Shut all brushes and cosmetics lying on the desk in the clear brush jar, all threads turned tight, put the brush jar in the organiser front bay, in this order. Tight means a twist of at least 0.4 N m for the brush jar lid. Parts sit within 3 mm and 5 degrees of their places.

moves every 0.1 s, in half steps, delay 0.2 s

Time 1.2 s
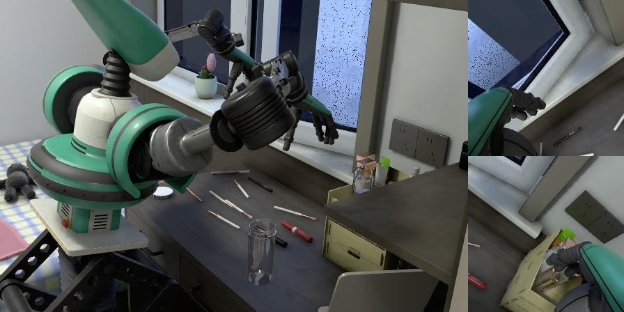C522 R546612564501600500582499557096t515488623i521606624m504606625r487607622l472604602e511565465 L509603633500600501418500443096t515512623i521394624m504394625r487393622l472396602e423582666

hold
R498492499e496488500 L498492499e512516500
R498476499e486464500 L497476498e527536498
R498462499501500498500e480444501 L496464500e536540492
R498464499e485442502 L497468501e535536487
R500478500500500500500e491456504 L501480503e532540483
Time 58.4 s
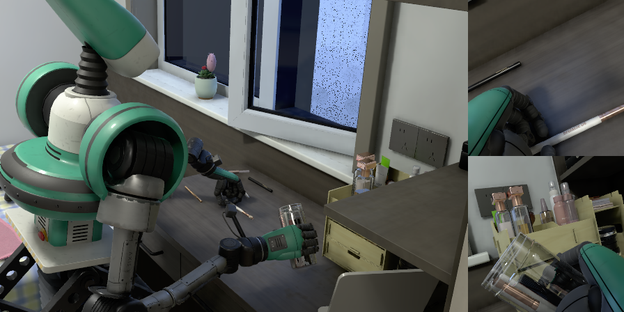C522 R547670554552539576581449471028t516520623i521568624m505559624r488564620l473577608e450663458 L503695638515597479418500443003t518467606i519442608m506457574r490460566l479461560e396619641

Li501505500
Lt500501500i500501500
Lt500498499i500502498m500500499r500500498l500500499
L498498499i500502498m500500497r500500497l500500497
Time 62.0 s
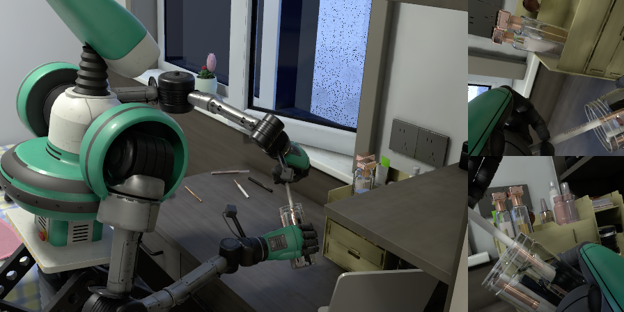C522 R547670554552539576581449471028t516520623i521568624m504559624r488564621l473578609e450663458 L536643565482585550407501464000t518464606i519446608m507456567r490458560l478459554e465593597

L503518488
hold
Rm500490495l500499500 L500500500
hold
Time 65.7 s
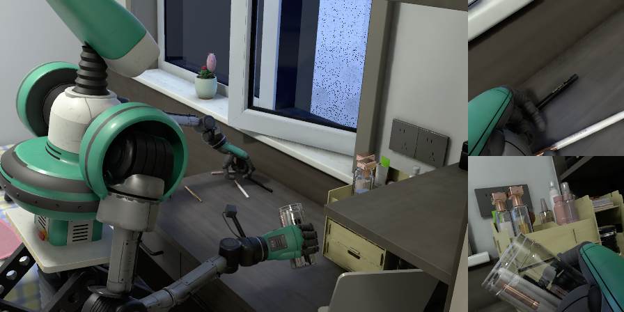C522 R547670554552539576581449471028t515521623i521568624m503559624r488564621l473578609e450663458 L509689675508597475405500469012t518472607i518434608m506456574r490460566l479461559e414621638

L501516503
L501524503500502500500
L501526503
L502522501
Rt499528494 L500516500
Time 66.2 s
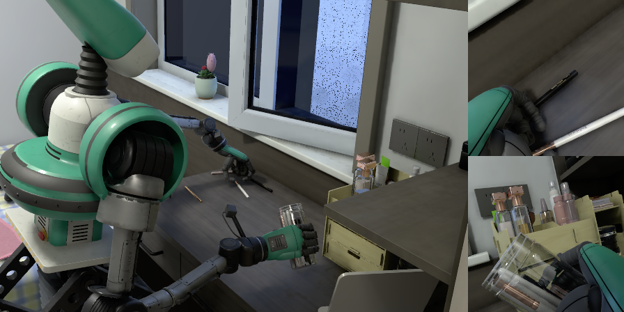C522 R547670554552539576581449471028t515521623i521568624m503559624r488564621l473578609e450663458 L509691675508597475405500469012t518472607i518434608m506456574r490460566l479461559e416622637

hold
L498508499t499500500
Li499500500
hold
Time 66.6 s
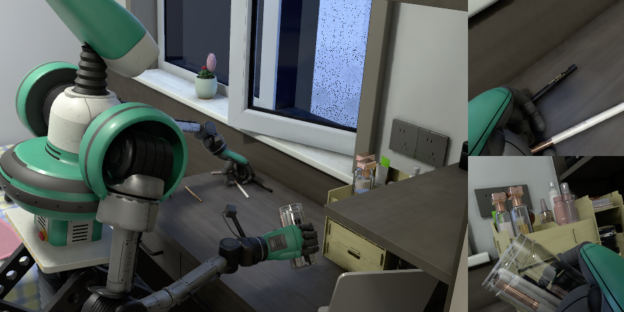C522 R547670554552539576581449471028t515520623i521568624m503559624r488564621l473578609e450663458 L510695676508597475405500470012t518472606i518434607m506456574r490460566l479461559e418624636

Lt500498501i500502501
Lt500496501i501504501
hold
Lt499496500i500505500
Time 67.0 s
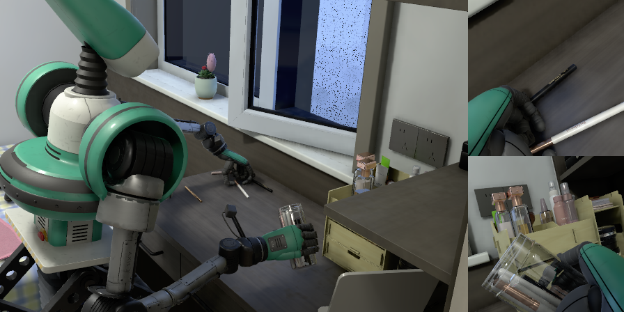C522 R547670554552539576581449471028t515520623i521568624m503559624r488564621l473578609e450663458 L510695676508597476405500470012t518472606i517434607m506456574r490460566l479461559e418624636

Lt499497500i500505500
Li500505500
Lt500498500i501505500
Lt500497500i501505500
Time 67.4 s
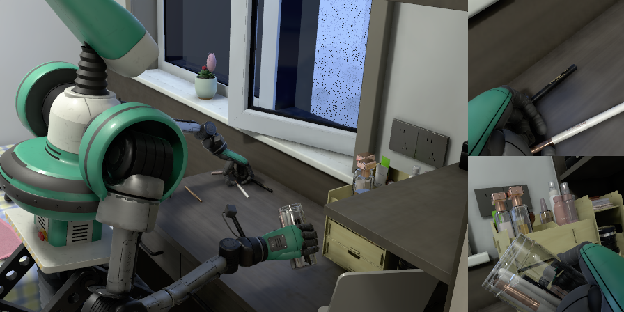C522 R547670554552539576581449471028t515520623i521568624m503559624r488564621l473578609e450663458 L510695676508597476405500470006t518468606i518439608m506456574r490460566l479461559e418624636

Rt501529493m502490496
Lt499497501i500504501
Lt500497501i500504501
Lt500501500i499500500
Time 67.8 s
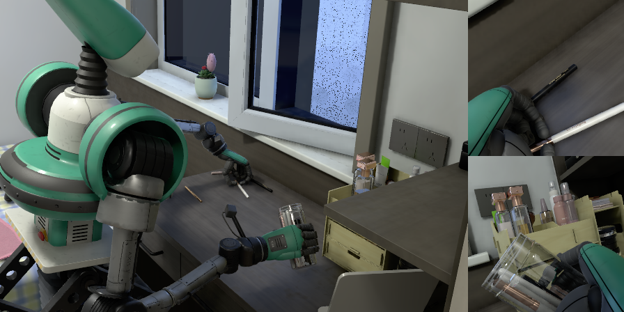C522 R547670554552539576581449471028t515520623i521568624m503559624r488564621l473578609e450663458 L510695676508597476405500470001t518466606i519444607m506456574r490460566l479461559e418624636

Lt500499499i500501499m500500499r500499499
Lt500498498i500502498m500500497r500500498l500499498
L498506499r500500497l501500497
L498498499t500497499i500503499m500500497r500500497l501500497e497492505
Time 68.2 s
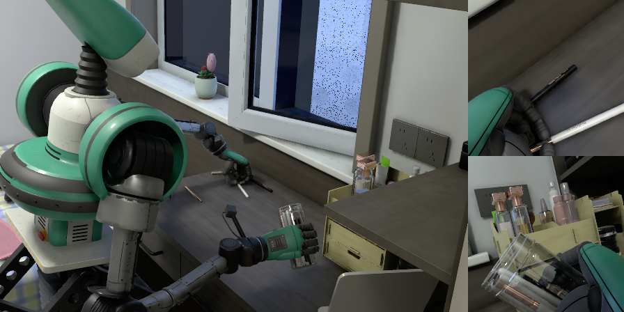C522 R547670554552539576581449471028t515521623i521568624m505559624r488564621l473578609e450663458 L510695676508597476405500470000t518465606i519446608m506456574r490460566l479461559e418624636

L499486497m500500497r500500497l501500498
L502464489502500501500m500500497l500499498
L505444477506500502500i500503499m500500497r500499498l500499498
L513432451512500503500m500500497r500499498
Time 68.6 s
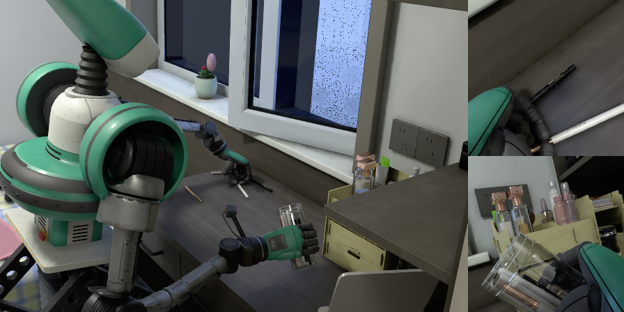C522 R547670554552539576581449471028t515521623i521568624m505559624r488564621l473578609e450663458 L510695676507597475405500470000t518464605i519446607m506456570r490460562l479461556e417623637

L520426425517498506500l500499498
L523424405521498509500t501496499i501504498m500500498r500499498
L525422395523498508500m500499498r500499498l500499498
L527422391523498508500t500495498i501505497m500499498r499499498e510460507
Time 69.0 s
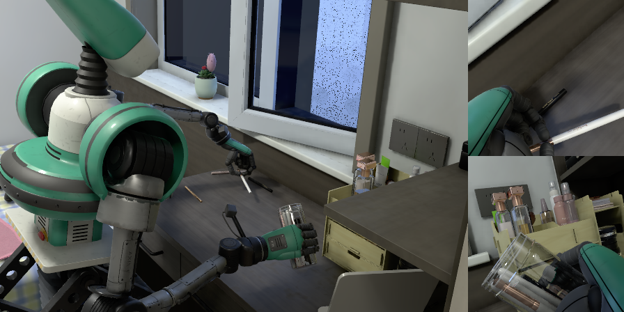C522 R547670554552539576581449471028t515521623i521568624m505559624r488564621l473578609e450663458 L512681666505599484405500469000t518465605i519447608m506456566r490459560l479459554e408615642

L528424390523496508500m500499498r499499498l500499498e531464501
L528424390522496510500t500494498e547470494
Re505500496 L527426389522498510500m500500499r500499499e560472489
L526430386523498508500e574470481
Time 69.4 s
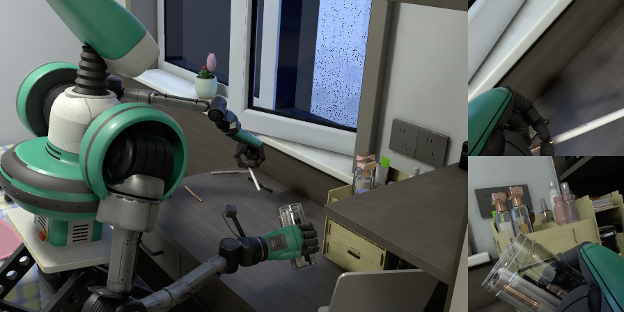C522 R547670554552539576581449471028t515521623i521568624m505559624r488564621l473578609e450663458 L517665643500600501405500468000t518464606i519447608m506455564r490458557l478458552e410606643

Rt502529493m500491495l500498500 L528436383523498508500e585470472
L528440380524498511500e596468458
L527444377526498512500e602466445
L527444377525498509500e605464430
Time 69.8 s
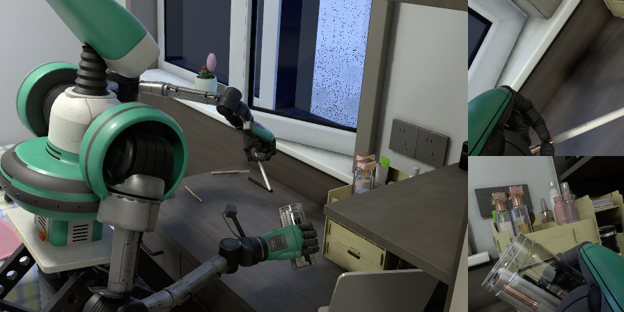C522 R547670554552539576581448471028t515521623i521568624m505559624r488564621l473578609e450663458 L522650620494598519406501466000t518464606i519447608m506455563r490457556l478458551e425600639

L526448379524498511500e602464416
L525448383524498511500e592462405
L522454393522500510500t501495497i501505497r500499499e576464404
L515464417517500506500t501497498i501503498r499500500e554474420
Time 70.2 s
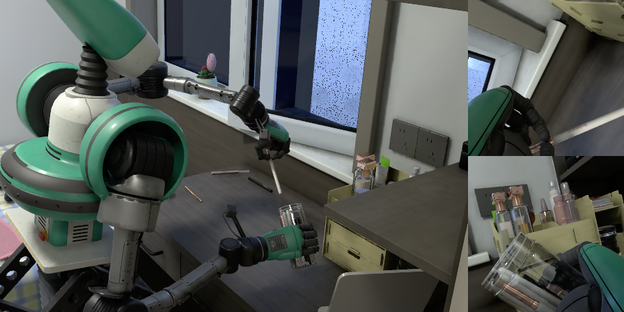C522 R547670554552539576581449471028t516521623i521568624m505559624r488564621l473578608e450663458 L528638595487592537407501464000t518464606i519447608m506455563r490457556l478458551e447592625

L509478446511500505500t500498499m500501502r500501502l501501502
L504488476m500501503r500501503
L502496494m500501503l501501503
Lm500500503r500500502l500501502
